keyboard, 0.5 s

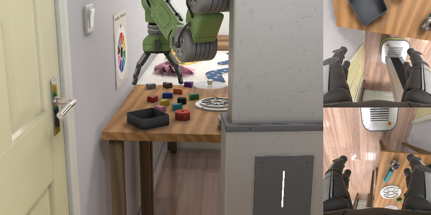R 318 375 1668, 0 100 0, -100 0 0, 126, tips 18 -74 147, 18 74 147, -18 74 147, -18 -74 147. L -19 395 1700, 0 100 0, 100 0 0, 126, tips 18 74 147, 18 -74 147, -18 -74 147, -18 74 147. Base. Camera 591, 0 28 96, 100 2 0

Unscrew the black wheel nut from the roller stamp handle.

R> w1 L> w1 B 56 -51 12.3
